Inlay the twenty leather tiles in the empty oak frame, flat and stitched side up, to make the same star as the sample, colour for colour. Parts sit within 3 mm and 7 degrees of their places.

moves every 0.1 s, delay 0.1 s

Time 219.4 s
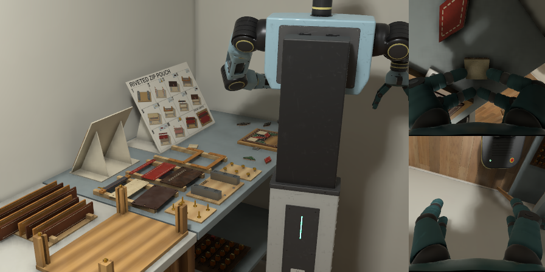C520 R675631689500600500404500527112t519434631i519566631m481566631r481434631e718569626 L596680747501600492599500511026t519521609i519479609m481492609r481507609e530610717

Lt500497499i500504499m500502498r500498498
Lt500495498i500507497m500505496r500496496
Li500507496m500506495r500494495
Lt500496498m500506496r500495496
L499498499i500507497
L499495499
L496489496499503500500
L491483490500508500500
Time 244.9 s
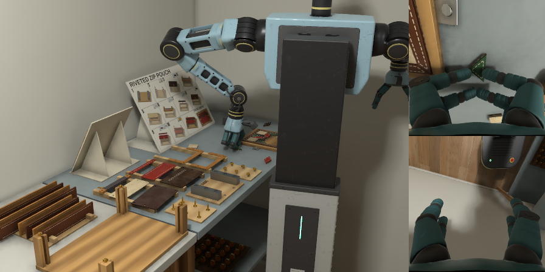C520 R675631689500600500404500527112t519434631i519566631m481566631r481434631e718569626 L528680705492600504459500409014t519515608i519485608m481493608r481506608e475575696

L507485501500493500500
L514481503500486500500r500498499
L526480505500475500500
L536483507500466500500i500503498e516512525
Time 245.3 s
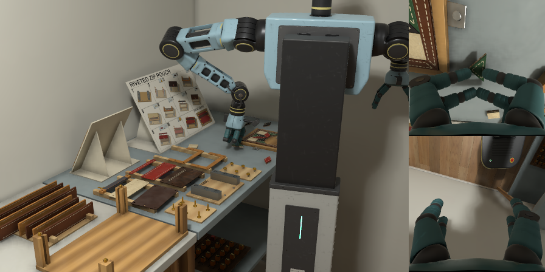C520 R675631689500600500404500527112t519434631i519566631m481566631r481434631e718569626 L530676706492600503466500406014t519515608i519485609m481493608r481506608e475575696

L545489509500459500500t500498499i500504498m500503498r500497498e524519534
L549494510500455500500t500497499i500504497m500504497r500496497
L552498510500452500500i500505497
L553499510500451500500m500505497r500495497
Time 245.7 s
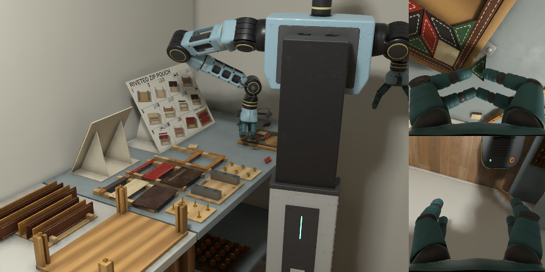C520 R675631689500600500404500527112t519434631i519566631m481566631r481434631e718569626 L544672709491600499509500400014t519515608i519485609m481493608r481505608e482580706

L553499510501451500500t500496498i500506496
L551500510501452499500m500505497
L544505508500458499500r500495497
L536510506500466499500
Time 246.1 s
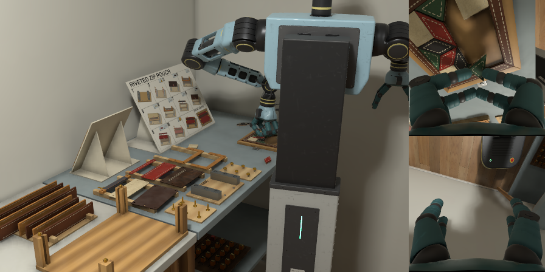C520 R675631689500600500404500527112t519434631i519566631m481566631r481434631e718569626 L562672712492600494561500421013t519515609i519485609m481493608r481505608e495589715

L525510504500476499500
L515508502501485499500
L507504501
hold
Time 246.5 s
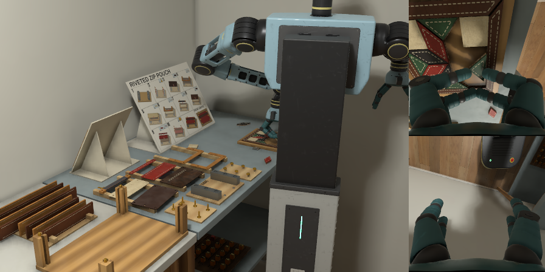C520 R675631689500600500404500527112t519434631i519566631m481566631r481434631e718569626 L572675714495600492584500445014t519515609i519485609m481493608r481505608e502595717

hold
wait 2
L499500499500499500500
hold
hold
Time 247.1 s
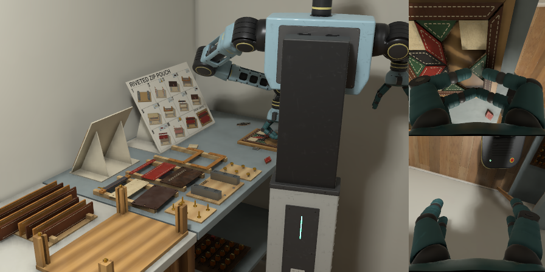C520 R675631689500600500404500527112t519434631i519566631m481566631r481434631e718569626 L573675714496600492585500447014t519515609i519485609m481493608r481505608e503596717

hold
hold
L500500500500499500500
L500501500
L500504499500499500500
